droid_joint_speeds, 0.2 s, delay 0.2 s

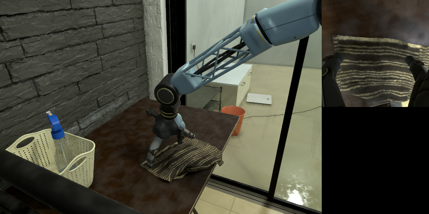R joints 3 75 3 51 -14 45 111, 995 -71 764, 16 -13 -98, -26 -96 9, 142, tips 0 -84 175, 30 125 157, 0 81 178, -30 124 158. Torso joints 546. Camera 632 565 1299, 46 -78 -43, -87 -49 -5

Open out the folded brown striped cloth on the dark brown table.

[0.15, 0.10, 0.11, -0.20, 0.13, 0.26, -0.12, 0.07, 0.000, 0.000, 0.000, 0.000, 0.000, 0.000, 0.000, 0.000, 0.000, 0.000, 0.000, 0.000, 0.000]
